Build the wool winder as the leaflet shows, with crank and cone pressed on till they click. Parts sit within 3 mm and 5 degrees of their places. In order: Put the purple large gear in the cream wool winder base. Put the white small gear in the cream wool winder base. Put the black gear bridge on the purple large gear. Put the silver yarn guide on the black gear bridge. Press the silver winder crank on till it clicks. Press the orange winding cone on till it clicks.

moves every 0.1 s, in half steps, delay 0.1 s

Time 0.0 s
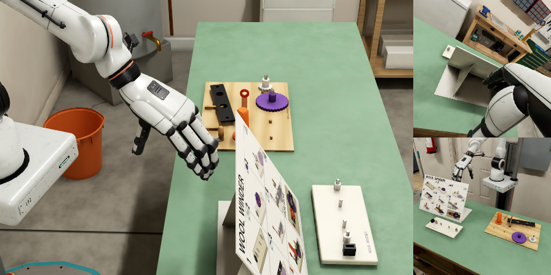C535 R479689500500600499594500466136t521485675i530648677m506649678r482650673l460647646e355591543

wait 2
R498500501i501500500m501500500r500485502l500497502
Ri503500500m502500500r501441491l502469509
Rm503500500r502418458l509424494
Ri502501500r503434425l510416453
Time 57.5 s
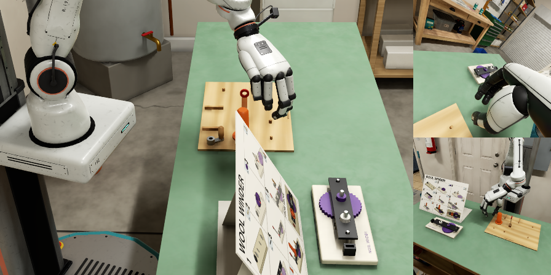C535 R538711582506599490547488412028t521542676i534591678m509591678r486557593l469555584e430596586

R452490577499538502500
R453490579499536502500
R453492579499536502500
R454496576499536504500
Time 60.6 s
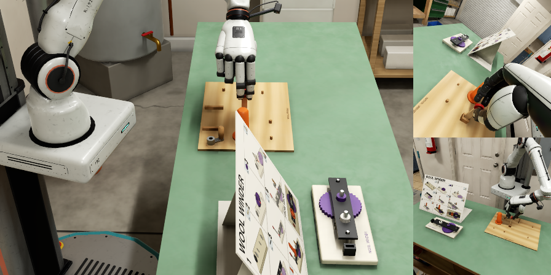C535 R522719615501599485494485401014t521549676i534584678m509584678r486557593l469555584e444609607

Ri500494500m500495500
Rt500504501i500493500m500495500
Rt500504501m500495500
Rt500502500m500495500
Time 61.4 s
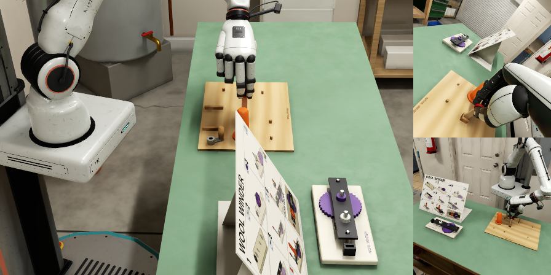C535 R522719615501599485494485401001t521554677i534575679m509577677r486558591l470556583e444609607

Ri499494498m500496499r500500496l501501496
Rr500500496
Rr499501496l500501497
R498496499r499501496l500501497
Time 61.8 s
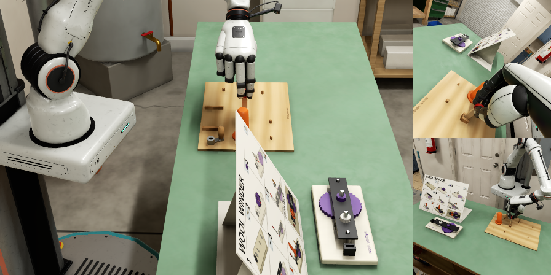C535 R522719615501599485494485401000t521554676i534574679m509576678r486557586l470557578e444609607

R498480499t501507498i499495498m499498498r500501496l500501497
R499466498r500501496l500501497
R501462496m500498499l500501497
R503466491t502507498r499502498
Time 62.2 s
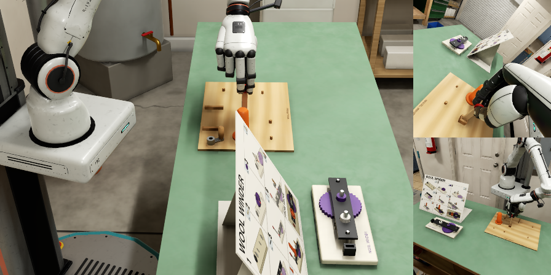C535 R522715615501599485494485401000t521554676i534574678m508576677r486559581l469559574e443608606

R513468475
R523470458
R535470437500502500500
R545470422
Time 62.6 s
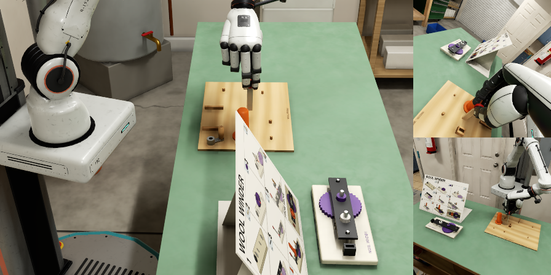C535 R526708608501599485494485401000t521554676i535574678m509577678r485560580l469559572e442606603

R553470411t502509498m499497499r500501499
R552472409t502510497i498495498m499496498
R551474412i498494498
R549476412
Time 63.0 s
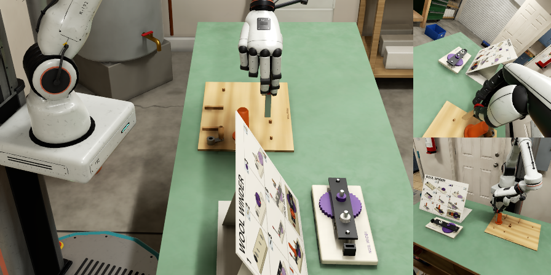C535 R537702589500599485493485401000t521554676i534574678m508576677r486561580l469559572e445605596

R550476410
R548478408
R545480407
R543482406
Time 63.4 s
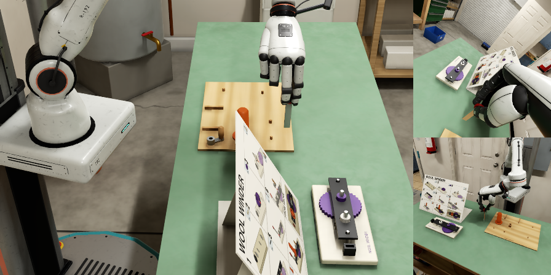C535 R548697569500599485493485401000t521554676i534574679m508576677r486561579l469559572e449607589

R538484405
R535486402
R533490400
R532494398498502499500
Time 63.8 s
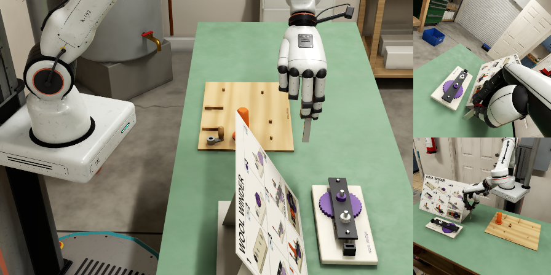C535 R557695548499599485493485401000t521554676i534574679m508576677r486561579l469559572e454609582

R528496398
R523500397
R519504398
R518506399
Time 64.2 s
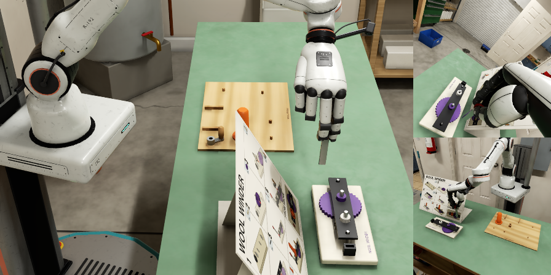C535 R563694525499599485492485401000t521554676i534574679m508576677r486561579l469559572e460614574

R516508395
R514510395
R514516395
R513520398
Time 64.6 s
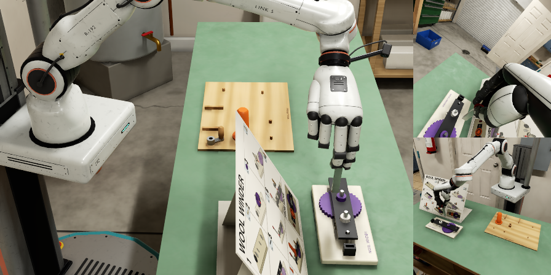C535 R567697503499599485492485401000t521554676i534574679m508576677r486561579l469559572e464619565

R514528400
R513534411
R509534439
R504530465
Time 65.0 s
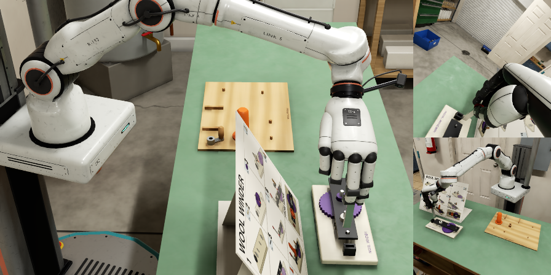C535 R570703482498599485492485401000t521554676i534574679m508576677r486561579l469559572e470629555

R502524485
R500518494499502498500
R499510498
hold
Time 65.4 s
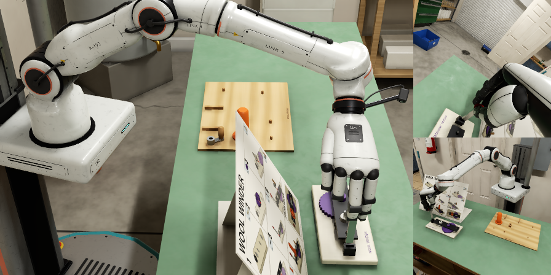C535 R571709478499599485491485402000t521554676i534574679m508576677r486561579l469559572e471632553

hold
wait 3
R497498503
hold
hold
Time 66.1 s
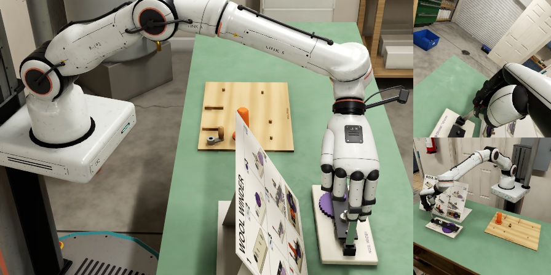C535 R571709479499599485491485402000t521554676i534574679m508576677r486561579l469559572e472633553

hold
hold
R498502501499502496500
R498506501498502494500
R498508499
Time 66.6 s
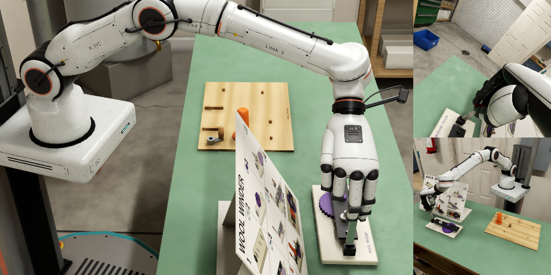C535 R571709479500599484491484402000t521554676i534574679m508576677r486561579l469559572e471632553

R498508499i498493497m500497499
R498510499
R498510501
R498510501
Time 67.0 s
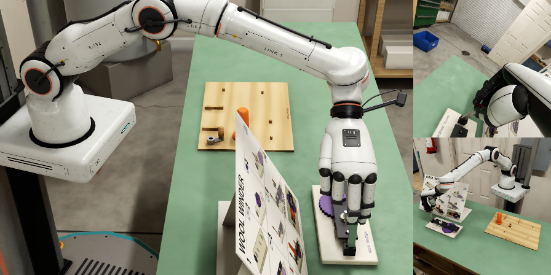C535 R571711478502599484490484402000t521554676i534574678m509576678r486561579l469559572e471632553

R498498501
hold
hold
hold
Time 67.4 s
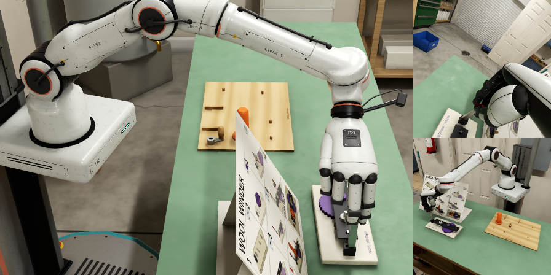C535 R571711479502599484490484402000t521555676i534574678m509576678r486561579l469559572e471632553

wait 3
R496496501
R496492501500502500500
R498492501501504502500
R498496501499504504500
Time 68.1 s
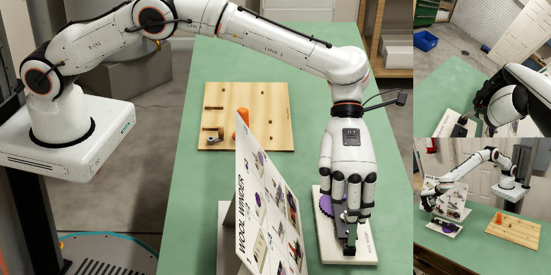C535 R571711479501599484489484402000t521555676i534574678m509576678r486561579l469559572e471632553

R498498501499506504500
R498498501499506504500
R498502499
R498508501
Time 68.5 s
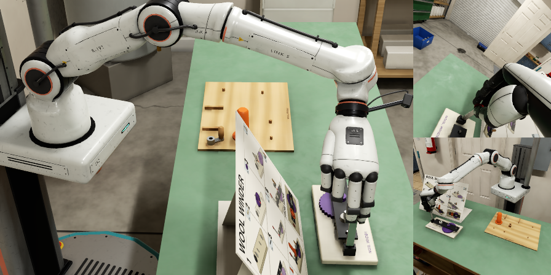C535 R571710479497599483486483402000t521555676i534574678m509576678r486561579l469559572e474636553

R498510501
R498508501
R498506499
R498506499
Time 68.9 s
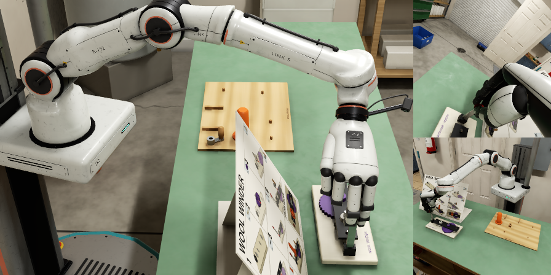C535 R571713479497599483486483402000t521555676i534574678m509577678r486561579l469559572e474637553

R498508499
R498508501
R498508501
R498508501
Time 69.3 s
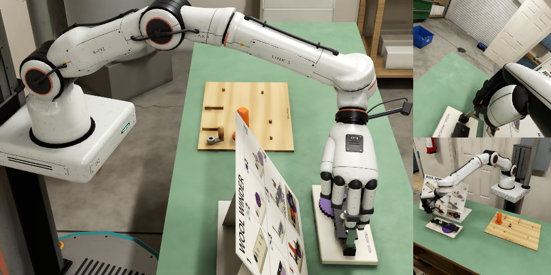C535 R571715479497599483486483402000t521555676i534574678m509576678r486561579l469559572e475638553

R498510501
R496508499
R496504499
R498498501
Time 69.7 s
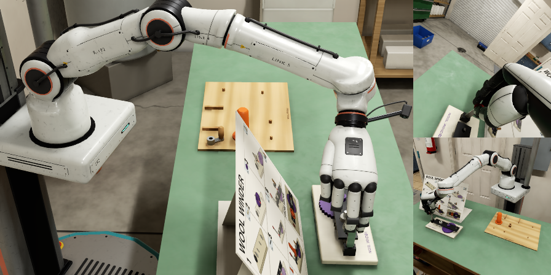C535 R571717479497599483486483402000t521555676i534574678m509577678r486561579l469559572e475639553

hold
hold
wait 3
Rt502506499i499496499m500497499
Rt500501500i500499500m500499500
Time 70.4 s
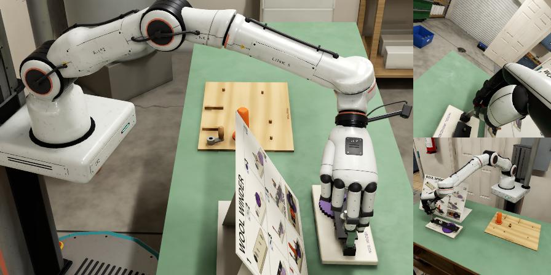C535 R571717479497599483486483402000t521555676i534574678m509576678r486561579l469559572e475639553

Rt500499500i500501500m500501500
Rm500502500
Rt500498500i500502500m500503500
Rt500498500i500503500m500503500
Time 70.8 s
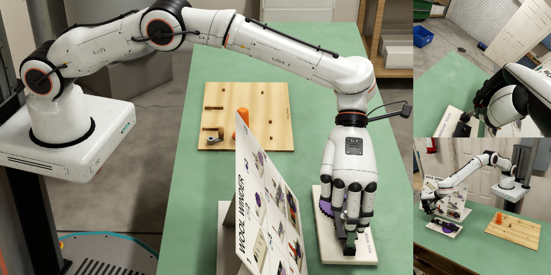C535 R571717479497599483486483402003t521553676i534576678m509578678r486561579l469559572e475639553

Rt500494500i500508500m500505500r500499502l500499502
Rt500496500r500496505l501496504
Rt500499500m500503500r500498508l500499506
Rr500499505l501499504
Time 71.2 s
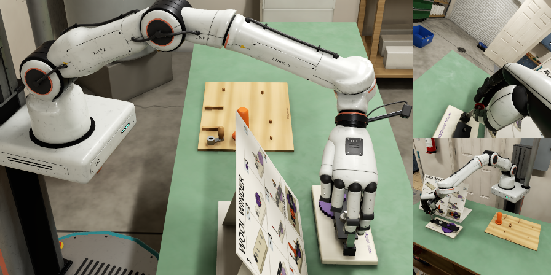C535 R571717479497599483486483402014t521548676i534583678m509583678r486558583l469556575e475639553

R496494499t501498500i499503500m500504500r500500503l500501505
R496480499t500491500i499509500m500509500r500500503
R497466503r500500503l500500502
R494462508r500500503l501500502
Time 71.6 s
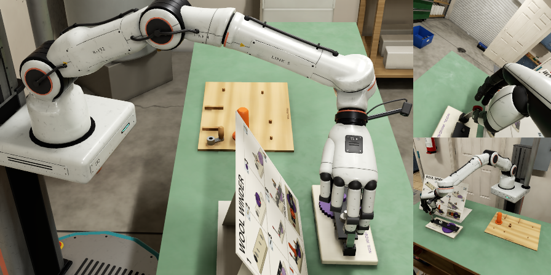C535 R571714479497599483486483402026t521543677i533590678m509590678r486558589l469557581e475638553

R489464520r500500503
R481462539r500500503l501499502
R472456561502498499500
R463456578504496501500
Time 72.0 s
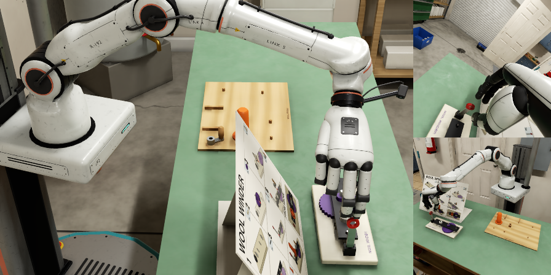C535 R568706485498599483486483402032t521540676i533593678m509593678r486557593l470556584e472632555

R458460588504496501500l500499501
R457466592504496501500
R454468595504496501500
R454472595505496503500
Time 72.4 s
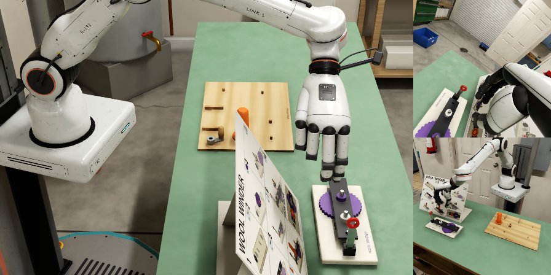C535 R560698504500599486490486402032t521540676i533593678m509593678r486557593l469555585e461616564

R452478596507496502500
R447486595507496502500
R444492592
R440500593505496503500
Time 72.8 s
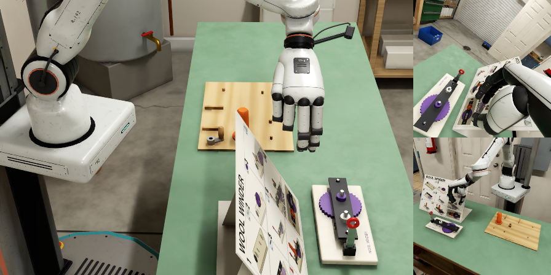C535 R549694525500599489493489401032t521540676i533593678m509593678r486557593l469555585e449605572

R439508589507496502500
R434516587507496502500
R433522583505496503500
R432530579505496503500
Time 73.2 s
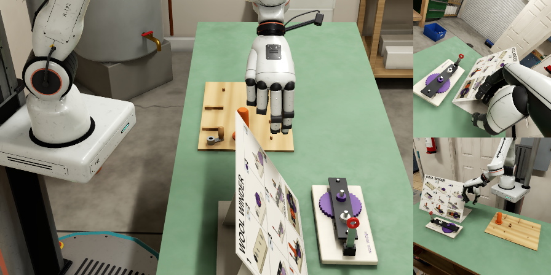C535 R536697545501600491496491400032t521540676i533593678m509593678r486557593l469555585e437599577

R433536575507496502500
R430542571507496502500
R428546567505496503500
R428550566505496503500
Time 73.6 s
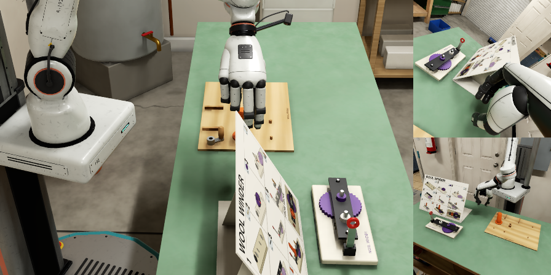C535 R521706561501600494500494400032t521540676i533593678m509593678r486557593l469555585e428595581

R429552563507496502500
R427552564
R431550561506496500500
R437544554
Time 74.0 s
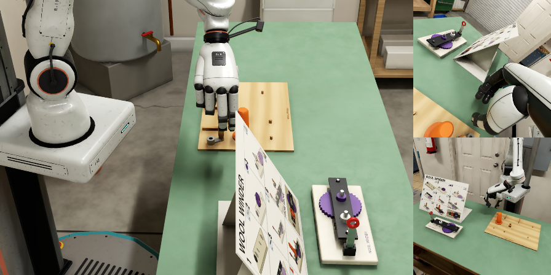C535 R506717576501600496502496400032t521540676i533593678m509593678r486557593l469555585e422593583

R447536545505498503500
R460530535505498503500
R474520525505498503500
R486510510
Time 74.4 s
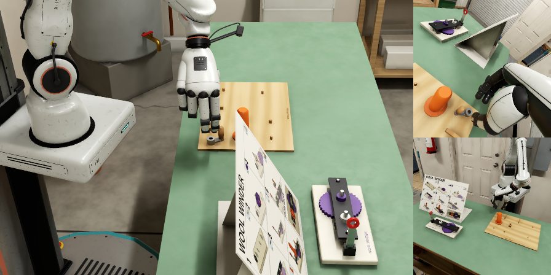C535 R496725585501600499504499400032t521540676i533593678m509593678r486557593l469555585e419593585

hold
hold
hold
hold
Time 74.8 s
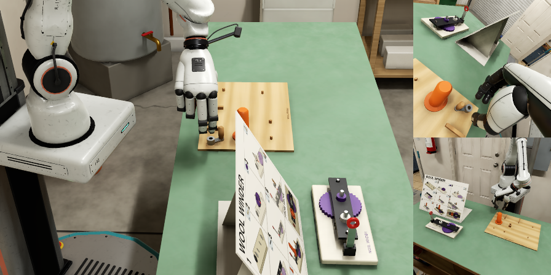C535 R495726586500600500505500400032t521540676i533593678m509593678r486557593l469555585e419593586

hold
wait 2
R506510498
R510520497499500498500
R511530497
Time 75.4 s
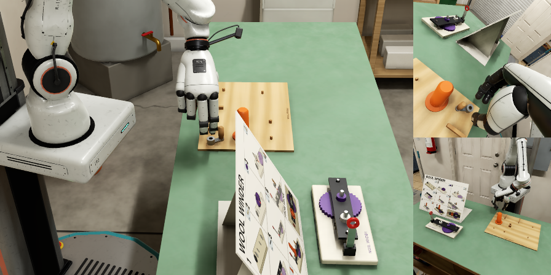C535 R496727586500600500505500400032t521540676i533593678m509593678r486557593l469555585e420593586

R508536498499500498500t501503500i500496500m500497500
R504536499t501505500i500495500m500495500
R499530498t501502499i500497499m500499499
R498522499t501512497i499493498m500494498r500500498l501501498
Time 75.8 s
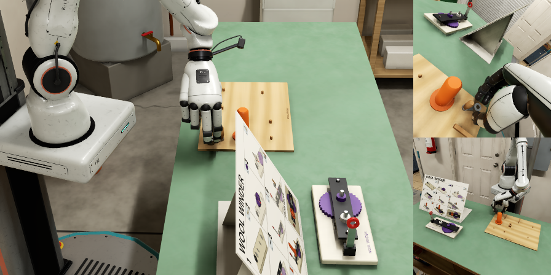C535 R498735586501600499505499400025t521543676i533589678m509589678r486557593l469555585e427595589

R498516499t499500500i500499500m500499500r500500501l501500500
Rt500508498i500495499m500495499r500500498l501500498
Rt501514496i499493498m500493497r500500496l500500496
R499498498t501511497i499495498m500494498l501501496
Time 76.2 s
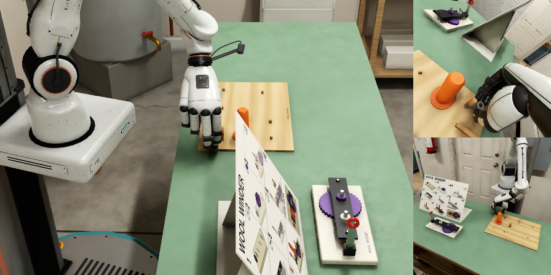C535 R498738586501600499505499400014t522550675i533584677m509585677r486557592l470556583e429597590

Rt501506499i499495499r500500496l501501496
Rt502515495i499491497m499492497r500501496l501501497
Rt502522492i498488496m499489495r500501496l500501497
Rr500501496l500501497
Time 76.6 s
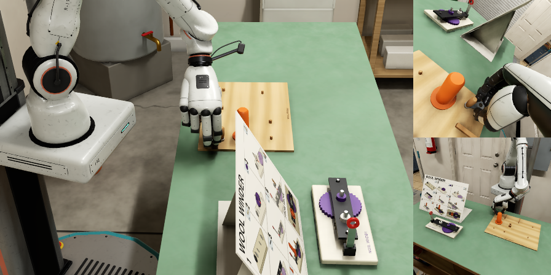C535 R498738586501600499505499400010t522552674i533583677m508584676r486558586l470557578e429597590

Rt502523492i498487496m500489496r499501496l500501497
Rr499501496l500501497
Ri498486495m500488495l500501497
R499496498r500502498l500501498
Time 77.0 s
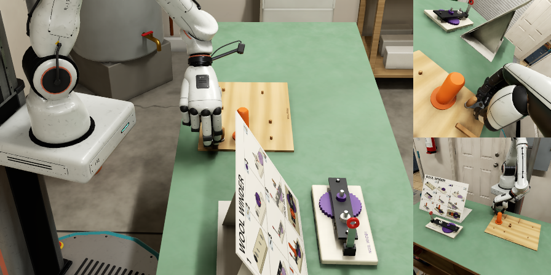C535 R498738586501600499505499400009t522553675i534583677m509584677r486559581l469559574e429597590

R499484498
R499468498
R504462493499498498500
R512462486500494500500
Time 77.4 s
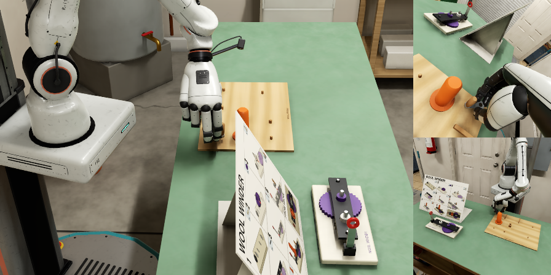C535 R498734586501600499505499400009t522552675i534582677m509584677r486560580l469559572e427596589

R529456470500486500500
R546448457500478500500
R558446443500472500500
R564450437499470498500
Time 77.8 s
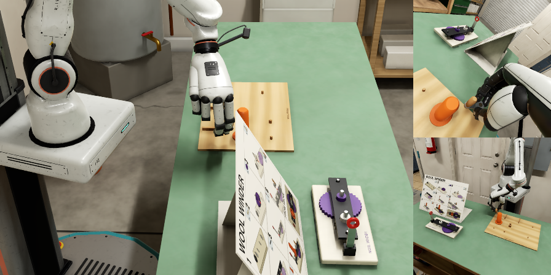C535 R506724579501600500517500402009t522552675i534582677m509584677r486560580l469559572e421593584

R570454433499470498500
R573458432499470498500
R573464430499470498500
R573468430499468496500
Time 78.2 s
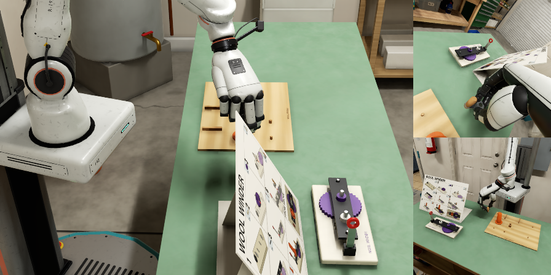C535 R521714564500600501540501408009t522552675i534582677m509584677r486560580l469559572e419592579

R574472428499468496500
R576476427499470496500
R578484426499470496500
R578488426498468494500
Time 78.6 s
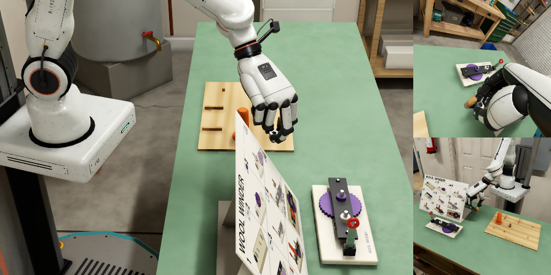C535 R538709549499600501560501420009t522552675i534582677m509584677r486560580l469559572e423593575

R578494424498470494500
R578500424499470496500
R578508424501470496500
R576514427500470494500
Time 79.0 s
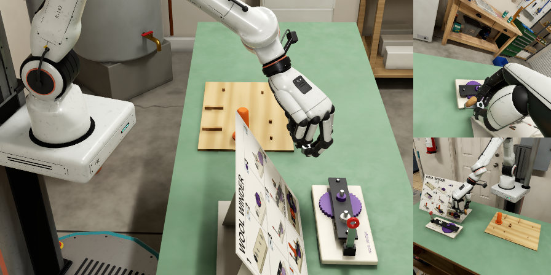C535 R555709533498600501577502437009t522552675i534582677m509584677r486560580l469559572e434598569

R573524430498470494500
R563532437498472494500
R541534456501480496500
R522530475501490496500
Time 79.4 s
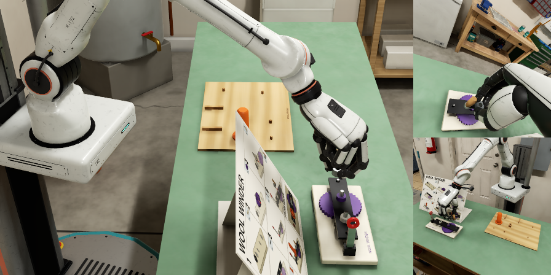C535 R570715519499600501589501455009t522552675i534582677m509584677r486560580l469559572e448606560

R511526488499496496500
R505522496499498496500
R500514500
hold
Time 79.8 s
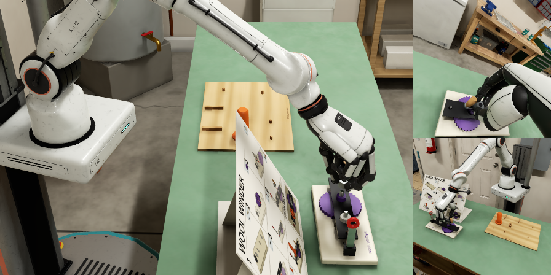C535 R573720517500600501591501459009t522552675i534582677m509584677r486560580l469559572e453610557

hold
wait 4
R498496501
hold
hold
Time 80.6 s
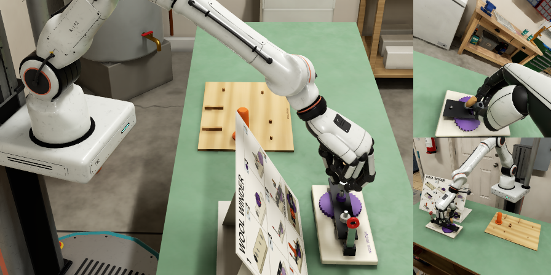C535 R572721517500600501591500459009t522552675i534582677m509584677r486560580l469559572e452610557

R498498501
hold
R496500501501502498500
R496504499
R496506499503502495500
R496508499503504495500
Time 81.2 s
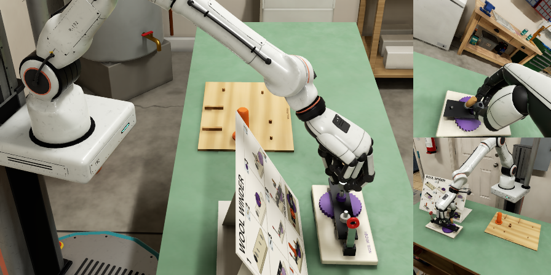C535 R572721517501600501591499458009t522552675i534582677m509584677r486560580l469559572e452610557

R496508499503504495500
R498506501
R498508499
R496508499
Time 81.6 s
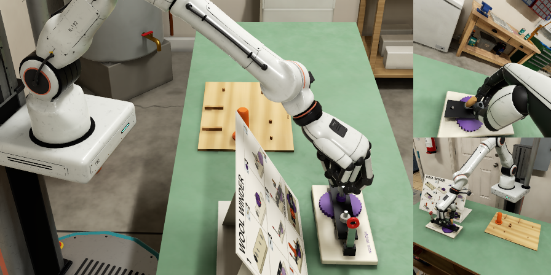C535 R572723517505600503590497456009t522552675i534582677m509584677r486560580l469559572e452610556

R496508501
R498508501
R498508501
R498508501
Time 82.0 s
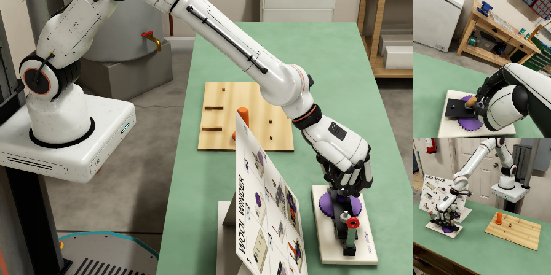C535 R572725517505600503590497456009t522552675i534582677m509584677r486560580l469559572e453611556

R498506501
R498508501
R498506501
hold
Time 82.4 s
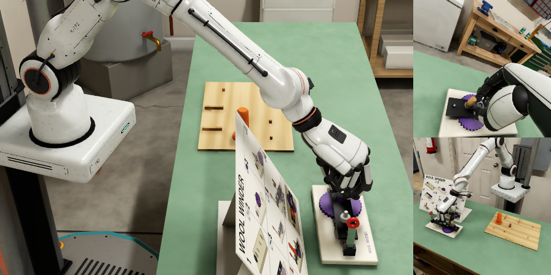C535 R572727517505600503590497456009t522552675i534582677m509583676r486560580l469559572e454611556

R498498501
hold
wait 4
R496500501t502531487i496484494m499485493r499501499
R496506501t503532486i496483493m499484493
